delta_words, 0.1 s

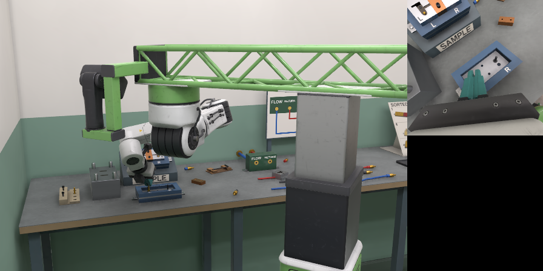R -223 563 1669, 16 71 69, 97 0 -23, 4. Base. Camera 1455, 0 22 98, 100 1 0

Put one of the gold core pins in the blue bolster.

R down 4 tipaway 0 close 4 B500500500
